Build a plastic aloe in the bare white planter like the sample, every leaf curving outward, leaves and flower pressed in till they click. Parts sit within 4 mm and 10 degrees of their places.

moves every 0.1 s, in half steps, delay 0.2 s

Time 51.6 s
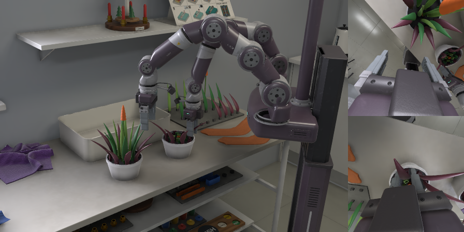C523 R526701677502600500452501412028e555581683 L479662614500600500520500598094e538567610

R501508501
R501506501
hold
hold
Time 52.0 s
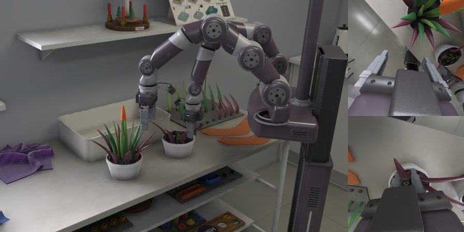C523 R526703677502600500452501412028e554583683 L479662614500600500520500598094e538567610

hold
R503504500
R503512500
R501514501
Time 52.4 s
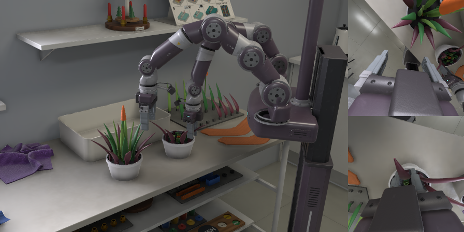C523 R526703677502600500452501412028e554583683 L479662614500600500520500598094e538567610

R501516501
R503518500
hold
hold
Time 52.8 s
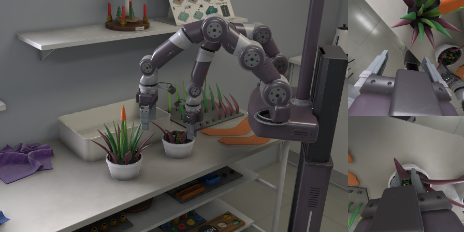C523 R526704677502600500452500412028e553584683 L480662614500600500520500598094e537567610

hold
R503508500
R503500500500500500510
R503498500500500500509
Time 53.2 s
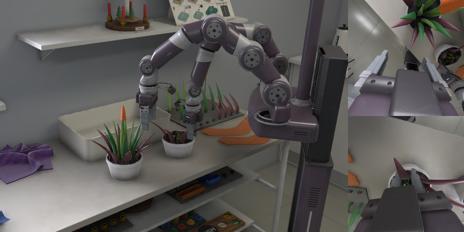C523 R526704677502600499452500412028e553584683 L480662614500600500520500598094e537567610

hold
hold
R503494500
R501482501499502501500
